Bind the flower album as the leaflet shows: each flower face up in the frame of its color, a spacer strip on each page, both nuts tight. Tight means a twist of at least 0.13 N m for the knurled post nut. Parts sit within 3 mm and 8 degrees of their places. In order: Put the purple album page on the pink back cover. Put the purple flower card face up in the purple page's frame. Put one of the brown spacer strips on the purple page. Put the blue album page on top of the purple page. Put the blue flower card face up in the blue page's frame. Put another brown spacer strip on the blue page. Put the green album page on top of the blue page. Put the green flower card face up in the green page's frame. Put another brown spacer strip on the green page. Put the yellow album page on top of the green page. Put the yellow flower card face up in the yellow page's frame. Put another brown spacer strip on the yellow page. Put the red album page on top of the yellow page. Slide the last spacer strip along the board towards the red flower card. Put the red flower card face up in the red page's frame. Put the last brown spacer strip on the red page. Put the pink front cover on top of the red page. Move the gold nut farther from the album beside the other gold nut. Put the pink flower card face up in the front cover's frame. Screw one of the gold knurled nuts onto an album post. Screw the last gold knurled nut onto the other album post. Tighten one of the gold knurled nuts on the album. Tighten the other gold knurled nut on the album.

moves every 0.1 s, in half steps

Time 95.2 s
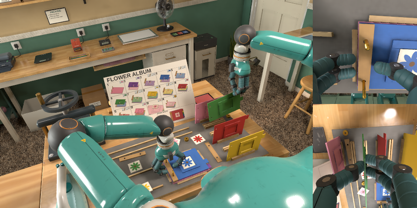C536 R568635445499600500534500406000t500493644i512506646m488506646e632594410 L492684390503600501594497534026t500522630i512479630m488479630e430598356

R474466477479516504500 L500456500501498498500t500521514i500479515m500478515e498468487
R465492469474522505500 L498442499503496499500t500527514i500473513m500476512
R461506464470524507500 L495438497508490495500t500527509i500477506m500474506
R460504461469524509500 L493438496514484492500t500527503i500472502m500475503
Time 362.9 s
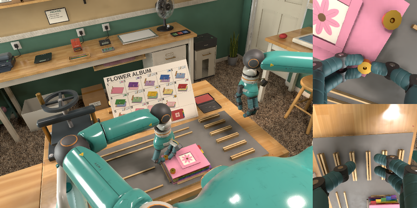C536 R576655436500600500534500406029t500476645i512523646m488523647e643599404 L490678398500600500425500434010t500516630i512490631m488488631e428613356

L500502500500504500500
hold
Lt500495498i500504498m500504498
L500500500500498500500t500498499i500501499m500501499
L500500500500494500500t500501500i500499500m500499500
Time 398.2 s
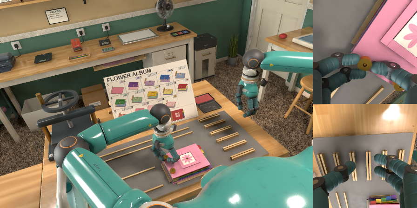C536 R576655436500600500534500406029t500476645i512523646m488523647e643599404 L489678398500600500577500437010t500517630i512485632m488495630e428614356

Lt500508499i500491499m500485500
Lt500505500m500482500
Lt500502500i500496500m500483501
Lm500493501
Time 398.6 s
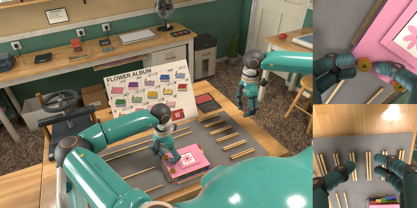C536 R576655436500600500534500406029t500476645i512523646m488523647e643599404 L489678398500600500577500437029t500524629i512477631m488478630e428614356

Li500501500m500500501
L500496500500496500500
L502490501500488500500m500503500
L503484499500478500500
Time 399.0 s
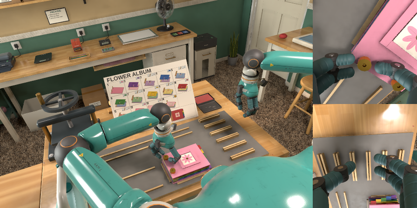C536 R576655436500600500534500406029t500476645i512523646m488523647e643599404 L489677398500600500580500440028t500523629i512478631m488478631e428613357

L502480497500468500500m500501500
L505482484500462500500
L511486467500460500500
L518494452500460500500
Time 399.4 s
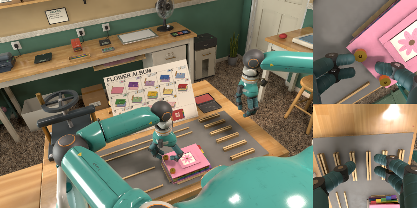C536 R576655436500600500534500406029t500476645i512523646m488523647e643599404 L490674396500600500591500459028t500523630i512478631m488478630e427611356

L521498443498462499500
L520502444498462499500
L515504453500460500500
L509508470500460500500
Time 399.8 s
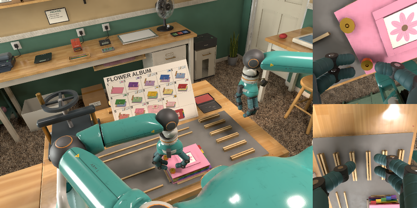C536 R576655436500600500534500406029t500476645i512523646m488523647e643599404 L494674384500600500599500487028t500523630i512478631m488478630e426611354

L505512489498460499500
L501516498498462499500
L500516500500462500500
L500514500500468500500
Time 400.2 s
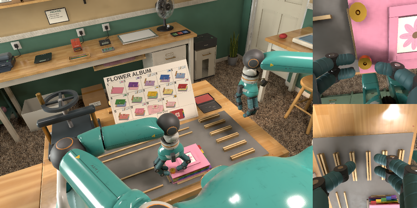C536 R576655436500600500534500406029t500476645i512523646m488523647e643599404 L495677382500600500598500520028t500523630i512478631m488478630e426613354

L500510500500478500500e500500500
L500506500500490500500
hold
hold
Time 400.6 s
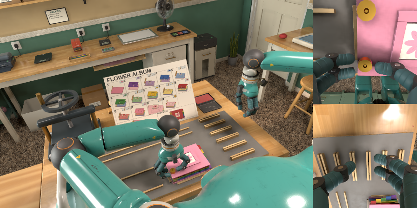C536 R576655436500600500534500406029t500476645i512523646m488523647e643599404 L495678382500600500595500530028t500523630i512478631m488478630e426613355

L500500500500500500500
Lt500498500i500503500m500502500
Lt500495500i500505500m500505500
Li500505500
Lt500496500i500505500m500505500
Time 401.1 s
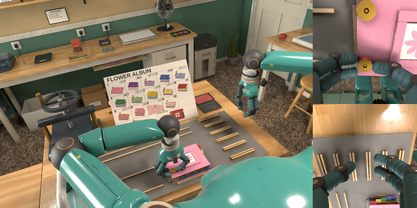C536 R576655436500600500534500406029t500476645i512523646m488523647e643599404 L495678382500600500595500530019t500519630i512482631m488483630e426613355

Lt500497500i500505500m500505500
Lt500497500i500505500m500505500
Lt500502500i500505500m500505500
Li500500499m500505500
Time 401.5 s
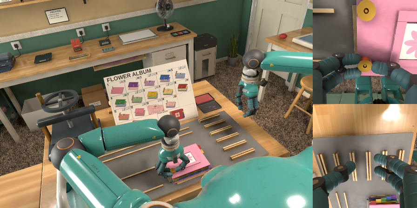C536 R576655436500600500534500406029t500476645i512523646m488523647e643599404 L495678382500600500595500530014t500518630i512486631m488488631e426613355

Li500500499m500505500
Lm500505500
Lt500495498i500504499m500502499
Lt500490496i500508497m500505497
Lt500487493i500511495m500508494
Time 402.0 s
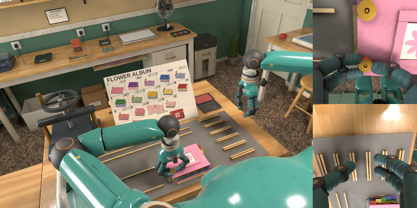C536 R576655436500600500534500406029t500476645i512523646m488523647e643599404 L495678382500600500595500530011t500517629i512487631m488491631e426613354

Lt500490495i500508496m500507495
Lt500493496m500506496
L499498502500512500500
L501498503500528500500
L501498503500536500500
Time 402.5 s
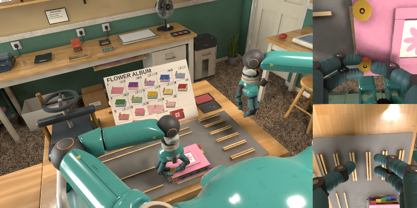C536 R576655436500600500534500406029t500476645i512523646m488523647e643599404 L495678382500600500597500524010t500516629i512488630m488491630e426614355

L499500502500538500500
L499500502500540500500t500492496
L499498502500540500500t500491495i500508495m500506496
L499498502500538500500t500490494i500509495m500507496
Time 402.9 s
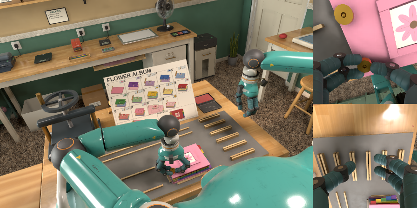C536 R576655436500600500534500406029t500476645i512523646m488523647e643599404 L495678382500600500600500491009t500516629i512488630m488492630e426614355

L499500502500538500500i500510495
L501500503500532500500t500488494i500513494m500508496
L501500503500522500500
L501500503500514500500
